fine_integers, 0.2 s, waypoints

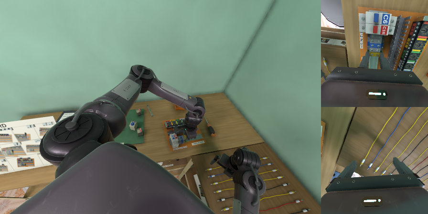R 432 -102 59, 0 0 -100, 0 -100 0, 110. L 466 154 55, 0 0 -100, 58 82 0, 29. Base. Head 43 48. Camera 113 55 713, 49 46 -75, 68 -73 0
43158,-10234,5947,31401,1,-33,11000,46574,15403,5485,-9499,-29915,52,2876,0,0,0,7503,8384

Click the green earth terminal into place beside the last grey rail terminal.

43118,-10249,5967,31397,0,-26,11000,46565,15371,4726,-9496,-29932,25,0,6,-5,0,7501,8383
